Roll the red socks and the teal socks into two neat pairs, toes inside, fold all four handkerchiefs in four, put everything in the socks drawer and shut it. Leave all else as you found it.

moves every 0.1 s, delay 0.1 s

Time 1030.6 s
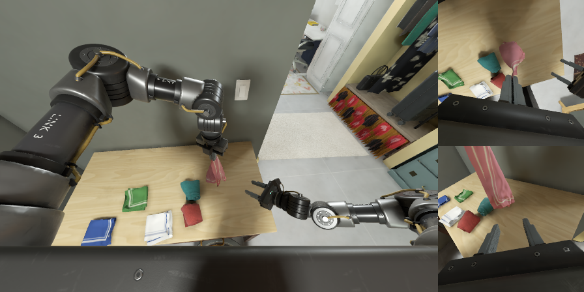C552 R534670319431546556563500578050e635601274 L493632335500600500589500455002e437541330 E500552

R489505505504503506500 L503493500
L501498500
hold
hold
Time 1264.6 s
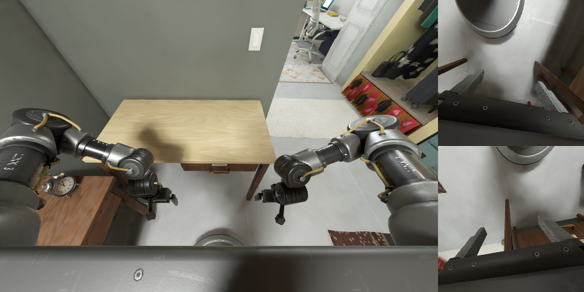C552 R557669304500598521400500501110e607577317 L436671300500600500400500500110e385570315 E500552

L501500500
L501500500
hold
hold
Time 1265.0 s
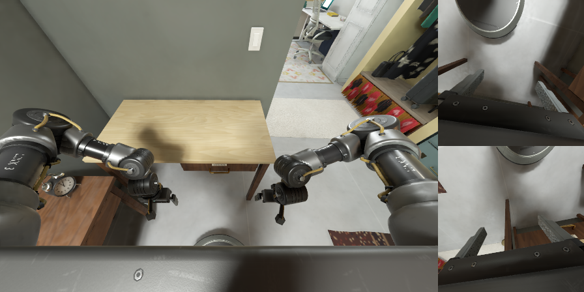C552 R556669304500598521400500501110e606577317 L437671300500600500400500500110e385570315 E500552

hold
hold
hold
hold
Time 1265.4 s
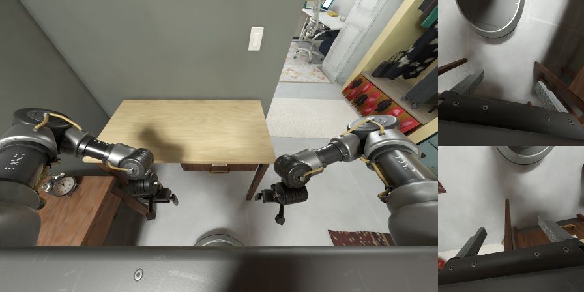C552 R556669304500598522400500501110e606577317 L437671300500600500400500500110e386570315 E500552

hold
hold
hold
hold
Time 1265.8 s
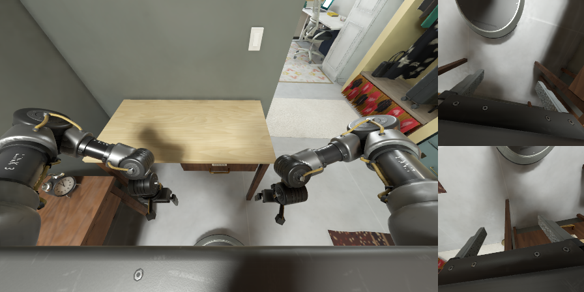C552 R556669304500598521400500501110e606577317 L437671300500600500400500500110e386570315 E500552

done
